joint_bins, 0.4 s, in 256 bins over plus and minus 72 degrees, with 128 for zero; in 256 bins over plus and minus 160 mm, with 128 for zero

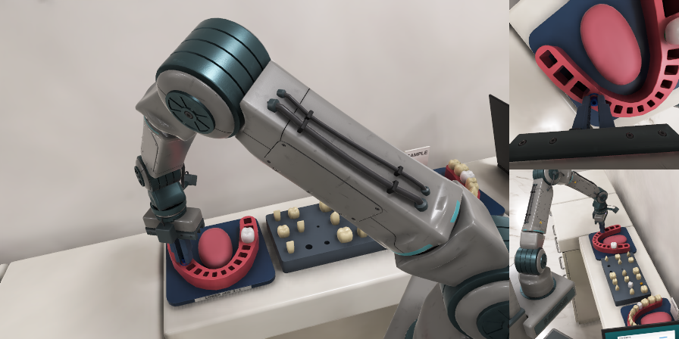R joints -23 46 -30 97 31 45 49, 603 18 62, 0 0 -100, -94 -34 0, 11. Torso joints 532. Base. Camera 77 379 627, 54 -66 -52, -81 -58 -11

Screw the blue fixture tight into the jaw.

117 134 111 128 146 134 199 1 128 128 128 128
